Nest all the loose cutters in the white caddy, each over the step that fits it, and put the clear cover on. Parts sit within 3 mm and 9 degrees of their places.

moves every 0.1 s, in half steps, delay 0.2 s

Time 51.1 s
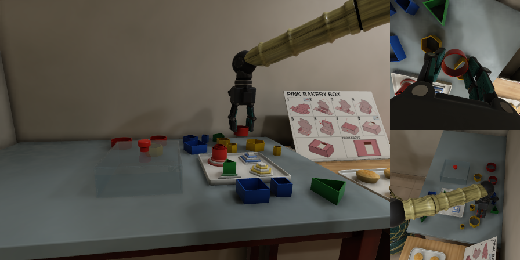C512 R543535440500600500599500513052e626446359

R445482406e495468484
R446484408e490468484
R447484411e489468484
R453488419e487474487
R460492430e486480491
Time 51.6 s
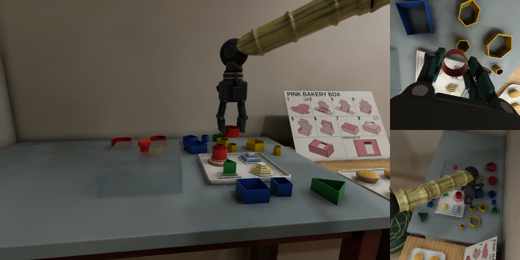C512 R529531414501600500599499513052e625437354

R469500448
R476504463
R487508477
R494510487
hold
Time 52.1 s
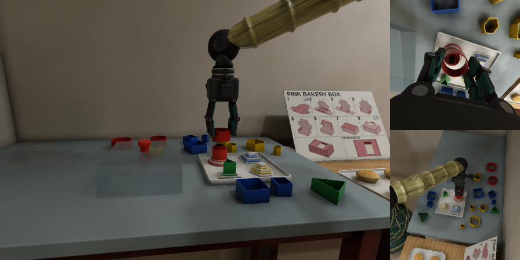C512 R519530398501600500599499513052e621431352

hold
hold
hold
R498510499
R500522500
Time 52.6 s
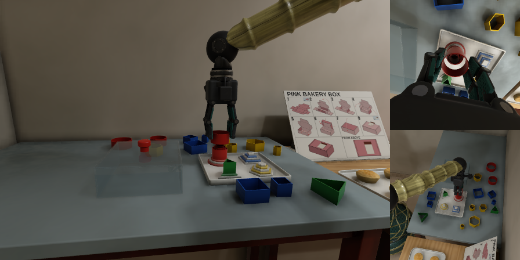C512 R518531396500600500599500513052e621431352

R500532500
R501536498e499516510
R499536497e498518512
R498534499
R498526499
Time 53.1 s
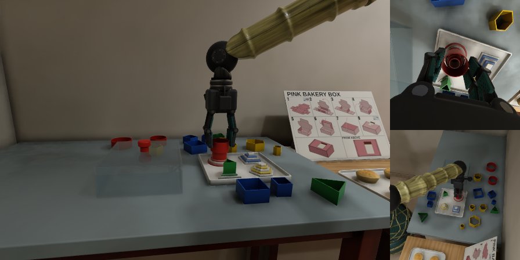C512 R518538396501600500599499513052e620433354

R501520498
R501512498
R500508500
hold
hold
